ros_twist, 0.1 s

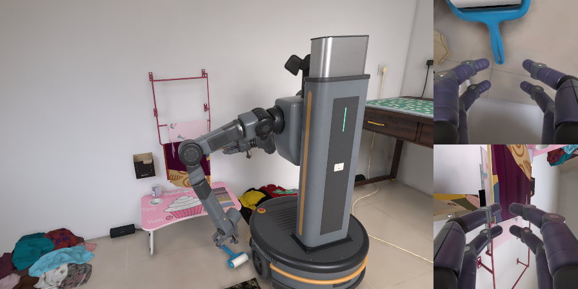R 444 293 592, 60 76 -24, -78 62 1, 12, tips 22 -16 175, 22 15 175, -22 16 176, -22 -16 176. L 198 400 106, 45 5 -89, -21 98 -6, 56, tips 22 37 176, 22 -37 176, -22 -37 176, -22 37 176. Camera -939 736 1102, 91 -26 -32, -29 -96 -5

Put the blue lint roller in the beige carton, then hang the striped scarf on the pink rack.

right_twist: {linear: {x: 0.000, y: 0.000, z: 0.000}, angular: {x: 0.00, y: 0.00, z: 0.00}}
right_gripper: {position: 0.012}
right_thumb: {thumb_x: 0.000, thumb_y: 0.000, thumb_z: 0.000}
right_index: {index_x: 0.000, index_y: 0.000, index_z: 0.000}
right_middle: {middle_x: 0.000, middle_y: 0.000, middle_z: 0.000}
right_ring: {ring_x: 0.000, ring_y: 0.000, ring_z: 0.000}
left_twist: {linear: {x: 0.031, y: -0.025, z: -0.038}, angular: {x: 0.00, y: 0.00, z: 0.00}}
left_gripper: {position: 0.055}
left_thumb: {thumb_x: 0.000, thumb_y: 0.000, thumb_z: 0.000}
left_index: {index_x: 0.000, index_y: 0.000, index_z: 0.000}
left_middle: {middle_x: 0.000, middle_y: 0.000, middle_z: 0.000}
left_ring: {ring_x: 0.000, ring_y: 0.000, ring_z: 0.000}
